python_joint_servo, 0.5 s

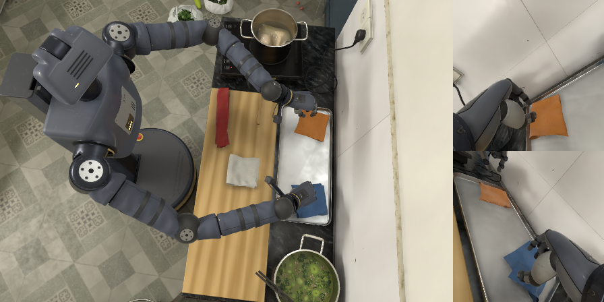R joints 64 24 -57 51 76 -47 -23, 746 -156 811, 12 11 -99, 79 59 16, 32, tips 15 15 125, 15 79 126, 6 44 75, -10 40 66, -21 39 59. L joints 73 28 -81 74 25 -53 67, 756 140 872, 35 0 -94, -94 -4 -35, 7, tips 15 -31 124, 15 -62 126, 6 -44 74, -10 -40 66, -21 -39 60. Torso joints 620. Base. Camera 473 -404 2007, -2 31 -95, 100 9 1
right.servo_j([1.112, 0.413, -0.991, 0.891, 1.319, -0.822, -0.403])
right.gripper.move(0.032)
right.move_thumb(0.015, 0.015, 0.125)
right.move_index(0.015, 0.079, 0.126)
right.move_middle(0.006, 0.044, 0.075)
right.move_ring(-0.010, 0.040, 0.066)
right.move_little(-0.021, 0.039, 0.059)
left.servo_j([1.282, 0.480, -1.413, 1.297, 0.435, -0.932, 1.174])
left.gripper.move(0.007)
left.move_thumb(0.015, -0.031, 0.124)
left.move_index(0.015, -0.062, 0.126)
left.move_middle(0.006, -0.044, 0.074)
left.move_ring(-0.010, -0.040, 0.066)
left.move_little(-0.021, -0.039, 0.060)
torso.move(0.620)
base.move(0.000, 0.000, 0.000)

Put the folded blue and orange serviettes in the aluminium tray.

right.servo_j([1.171, 0.278, -0.959, 0.598, 1.458, -0.952, -0.799])
right.move_index(0.014, 0.079, 0.126)
left.move_thumb(0.015, -0.032, 0.124)
left.move_index(0.015, -0.063, 0.126)
